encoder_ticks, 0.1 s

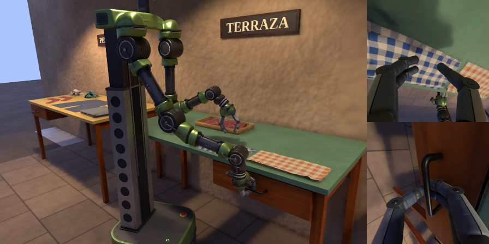R joints 7 24 51 5 -73 -74, 631 -185 695, 29 64 -71, 29 65 71, 0, tips 0 -7 143, 12 2 145, -12 3 144. L joints -17 -9 126 -8 -68 -165, 475 114 892, 16 -8 -98, 99 -5 16, 36, tips 0 27 146, 12 -26 146, -12 -26 146. Torso joints 617. Base. Camera 761 -1369 1355, -35 90 -26, 94 35 -4
2128,2322,2624,2104,1215,1203,0,0,-7,143,12,2,145,-12,3,144,1856,1940,3482,1953,1278,168,36,0,27,146,12,-26,146,-12,-26,146,617,0,0,2048

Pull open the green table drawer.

2139,2312,2649,2103,1202,1194,0,0,13,131,12,-15,136,-12,-12,135,1855,1938,3483,1952,1279,170,36,0,28,146,12,-27,147,-12,-26,146,618,0,0,2048
